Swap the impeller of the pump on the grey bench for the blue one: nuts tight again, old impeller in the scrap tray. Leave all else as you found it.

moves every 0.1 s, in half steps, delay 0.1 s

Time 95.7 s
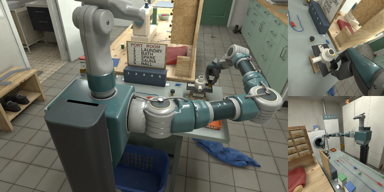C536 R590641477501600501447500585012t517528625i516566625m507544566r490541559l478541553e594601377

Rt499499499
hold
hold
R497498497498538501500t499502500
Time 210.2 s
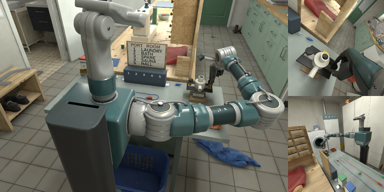C536 R590641477499600501529500596010t513528624i516563625m507544569r490540561l479540555e595604371

R496500499498610500500t503513497i502488497m500500499r500500499
R494500499498612500500t500502500i500498500m500500501r500500501l500500501
R494500499499580498500t500499500i500501500m500500502
R496500501499500498500t501498500i500501500e501498502
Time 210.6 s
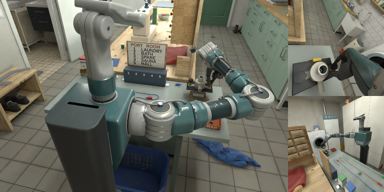C536 R590641477499600502588500547012t512527624i515565625m507544568r491540560l479540555e592604384

R498500500499428498500t501498500i500501500e516498448
R501496494500394498500
R501496496502390499500
R498496500502394499500
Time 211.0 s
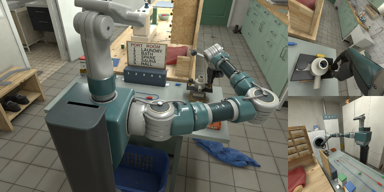C536 R590641477500600500546500589015t514525624i515567626m507544569r491540561l479540555e594604373

R498496501502400499500i500500499
R498496500502402499500
R498496500502404500500t501502500i499500500m499500505r500500505l500499505e497502520
R496498499502400500500t502506499i500497500l500499504
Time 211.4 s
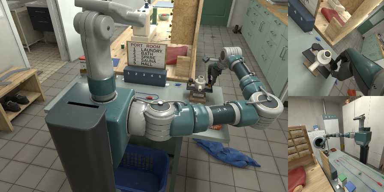C536 R590641477500600500478500598015t514525624i515567625m507544570r491540562l479539556e594605373

R496498499502398499500t502501500i500502501
R496498499504446501500t501501500i500499500l500500501
R496498499502526500500t500509498i501492498m500500499r500501500l501501500
R497498495498582500500t501518495i502484495m500500497r500500497l501501498
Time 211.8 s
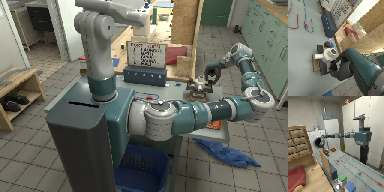C536 R591641477500600501448499586013t515526624i516565625m506544574r491540565l479539559e593606378

R495498495498598500500t502523493i503481494
R496498499500598500500t504520494m500500497l501500497
R496498499500596500500i503480493m500500497r500500497e505488489
R494500499500598500500t505520494i502481493m500500497l500500498
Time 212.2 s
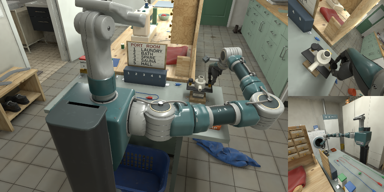C536 R591641477500600500513500599010t513529624i516564625m506544570r491540562l479539556e595604371

R494500499500602500500m500500497r499500497l500500498
R494500501498608500500t504517495i502485495r500500498
R494500501498612500500t501506499i501494499m500500501r500501500l501500500
R494500501498602500500t500499500i501500500r500500502l500500501
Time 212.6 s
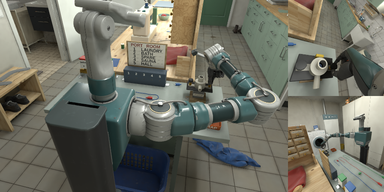C536 R591641477499600501577500564010t513529624i516564625m506544567r491540560l479540554e593603380

R496500501500534498500t501499500i501501500
R498500501500452498500t502498500i501502500r500500501l500500501
R501498494500402498500i500501500
R501496494500390498500
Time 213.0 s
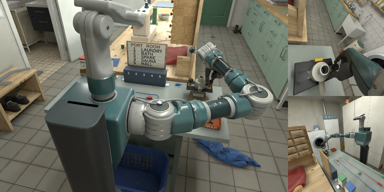C536 R590641477500600500567500574014t513526624i517566625m506544569r491540561l479540556e593604377

R498496500502394499500
R498496501502400499500i500499500e507494471
R496496501502402500500
R498494500502402500500t500499500
